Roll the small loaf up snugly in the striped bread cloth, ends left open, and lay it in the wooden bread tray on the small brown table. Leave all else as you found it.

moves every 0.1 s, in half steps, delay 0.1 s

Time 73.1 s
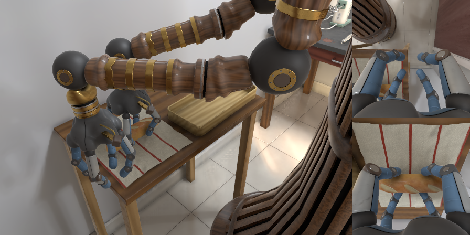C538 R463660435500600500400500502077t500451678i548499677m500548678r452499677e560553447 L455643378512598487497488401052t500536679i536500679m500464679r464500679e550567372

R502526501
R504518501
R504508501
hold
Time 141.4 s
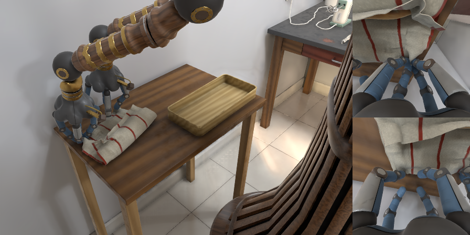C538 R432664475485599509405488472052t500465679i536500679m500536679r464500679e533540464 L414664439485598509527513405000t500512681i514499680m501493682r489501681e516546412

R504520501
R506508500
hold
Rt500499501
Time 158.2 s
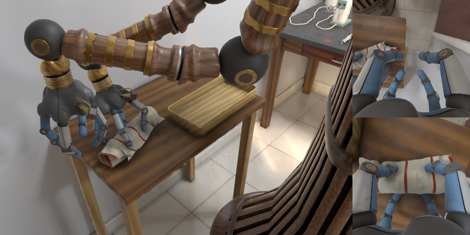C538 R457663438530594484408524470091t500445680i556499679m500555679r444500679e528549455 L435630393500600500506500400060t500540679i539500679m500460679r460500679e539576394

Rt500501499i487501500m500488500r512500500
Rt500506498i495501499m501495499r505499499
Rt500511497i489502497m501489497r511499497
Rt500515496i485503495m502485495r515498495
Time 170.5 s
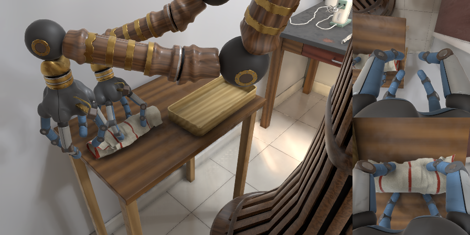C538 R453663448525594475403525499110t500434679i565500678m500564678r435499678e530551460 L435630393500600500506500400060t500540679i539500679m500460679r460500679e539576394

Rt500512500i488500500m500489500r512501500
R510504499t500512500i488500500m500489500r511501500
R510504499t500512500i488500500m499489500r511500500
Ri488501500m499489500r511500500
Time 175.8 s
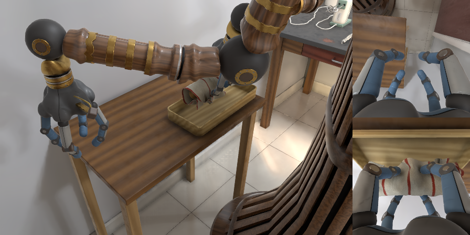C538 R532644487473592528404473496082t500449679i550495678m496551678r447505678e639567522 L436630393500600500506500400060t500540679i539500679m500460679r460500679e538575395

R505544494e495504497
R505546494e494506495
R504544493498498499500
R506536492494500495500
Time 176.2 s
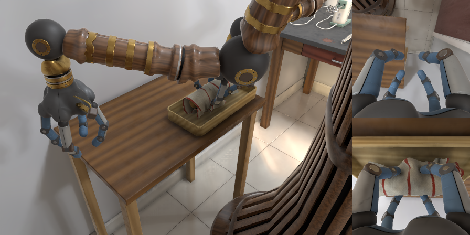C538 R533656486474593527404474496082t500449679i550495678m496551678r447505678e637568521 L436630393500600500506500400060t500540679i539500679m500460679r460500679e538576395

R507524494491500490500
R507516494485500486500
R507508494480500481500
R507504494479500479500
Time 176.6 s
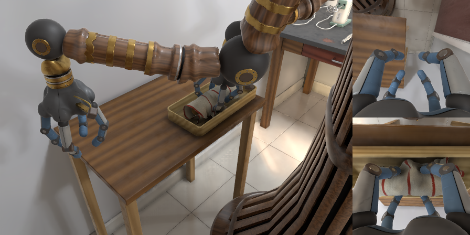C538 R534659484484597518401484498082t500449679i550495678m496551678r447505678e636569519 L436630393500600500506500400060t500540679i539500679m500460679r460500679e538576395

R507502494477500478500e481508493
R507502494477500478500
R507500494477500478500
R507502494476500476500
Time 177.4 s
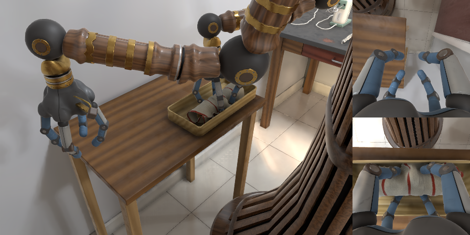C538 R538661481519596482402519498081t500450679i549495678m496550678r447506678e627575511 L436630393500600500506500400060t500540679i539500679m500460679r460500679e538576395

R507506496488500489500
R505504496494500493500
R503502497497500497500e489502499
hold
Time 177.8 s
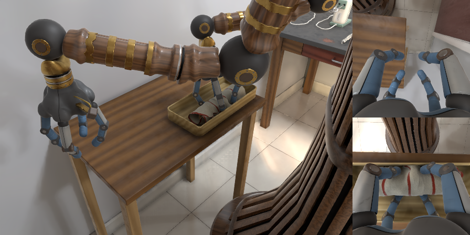C538 R539661480524594477403524497081t500450679i549495678m496550678r447506678e624576509 L436630393500600500506500400060t500540679i539500679m500460679r460500679e538576395

R502502499
hold
R502500499t500507498i492505498m504491498r511496498
R502494499t500499499i500505500m504499500r503496499
R502492499t500490500i510505501m504509501r493494500
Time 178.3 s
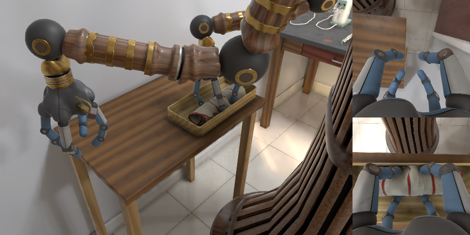C538 R539661480524594477403524497081t500450679i549495678m496551678r447506678e624576509 L436630393500600500506500400060t500540679i539500679m500460679r460500679e538576395

R502490499t500488501i513504501m504512501r490494501
R502490499t500489500i513503500m504512500r489495500
R502492499t500495500i507501500m502506500r494499500
R503492497t500499500i502500500r498500500
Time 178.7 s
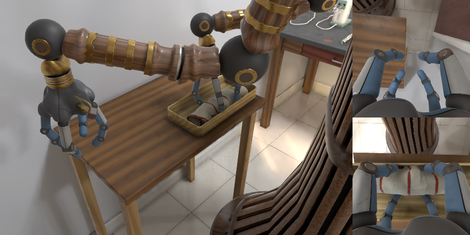C538 R539659480524594477403523497107t500437679i563500679m500563679r437500679e624576510 L436630393500600500506500400060t500540679i539500679m500460679r460500679e538576395

R505492494
R508494491m499500500
R512498490
R512500490
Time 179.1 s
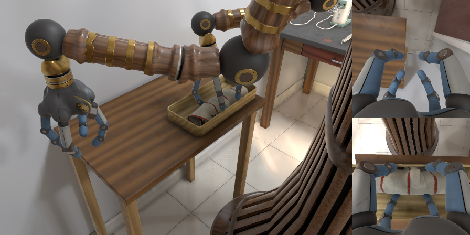C538 R540658479524594477403523497107t500437679i563500679m500563679r437500679e626575510 L436630393500600500506500400060t500540679i539500679m500460679r460500679e538576395

R511498488m500499500
R505492494502500501500
R495484504505500503500m501499500
R492472507509500508500
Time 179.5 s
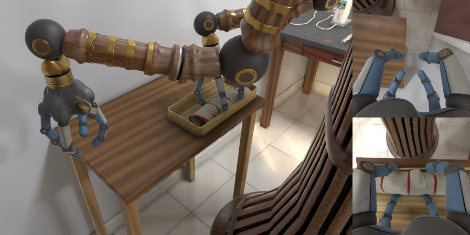C538 R541657478523595478403523497106t500437679i563500679m499563679r437500679e627575511 L436630393500600500506500400060t500540679i539500679m500460679r460500679e538576395

R493458506512500513500
R497448505515500516500e520486525
R499442502518500518500e519486528
R500436500517500516500e514488521
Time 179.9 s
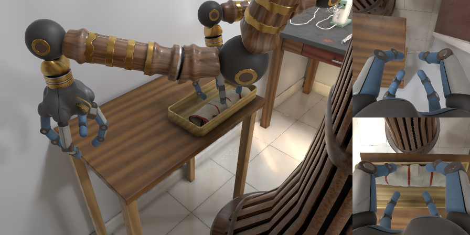C538 R539645480511599490401511499106t500437679i563500679m500563679r437500679e631572516 L436630393500600500506500400060t500540679i539500679m500460679r460500679e538576395

R500428500515500514500e511490516
R501424498514500513500e508492512
R501426498512500511500e503496510
R503436495509500510500e500498506
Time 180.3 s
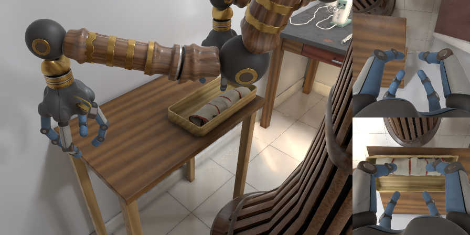C538 R539631480501600500400501500106t500437679i563500679m500563679r437500679e634570520 L436630393500600500506500400060t500540679i539500679m500460679r460500679e538575395

R503452495508500506500e497500503
R503470497505500503500
R502488499
hold
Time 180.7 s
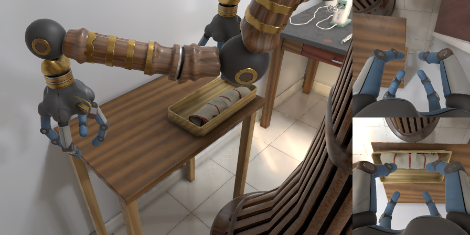C538 R539622480497600504400497500106t500437679i563500679m500563679r437500679e634569520 L436630393500600500506500400060t500540679i539500679m500460679r460500679e538575395

hold
hold
hold
hold
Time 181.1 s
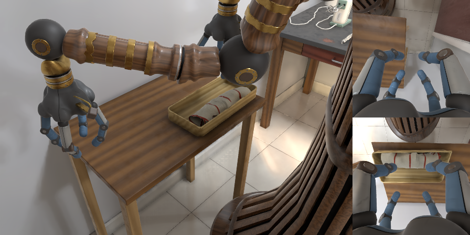C538 R539622480497600504400497500106t500437679i563500679m500563679r437500679e634569520 L436630393500600500506500400060t500540679i539500679m500460679r460500679e538575395

R501498498
hold
hold
hold
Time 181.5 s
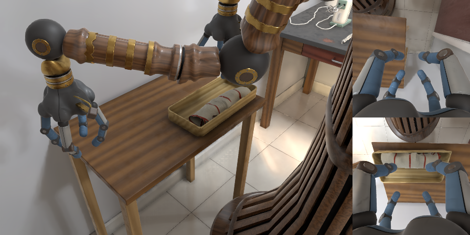C538 R539622480497600504400497500106t500437679i563500679m500563679r437500679e634569520 L436630393500600500506500400060t500540679i539500679m500460679r460500679e538575395

hold
hold
hold
hold
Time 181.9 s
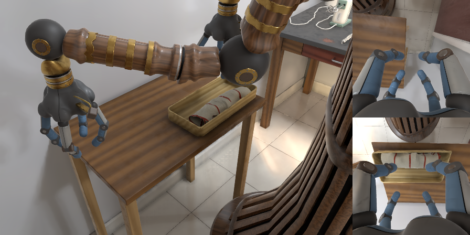C538 R538622480497600504400497500106t500437679i563500679m500563679r437500679e634569520 L436630393500600500506500400060t500540679i539500679m500460679r460500679e538575395

done
